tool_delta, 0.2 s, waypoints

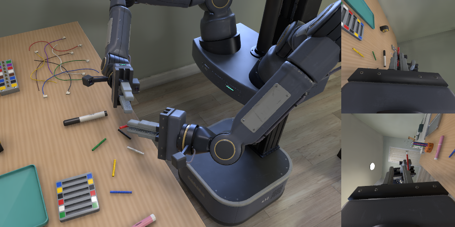R -103 507 579, 28 -18 -94, -14 96 -23, 24. L -87 528 518, -93 7 35, 6 -94 35, 5. Camera 694, 0 68 73, 100 0 0

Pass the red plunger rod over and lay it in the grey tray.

R501493473500499498499 L515482512516494510501
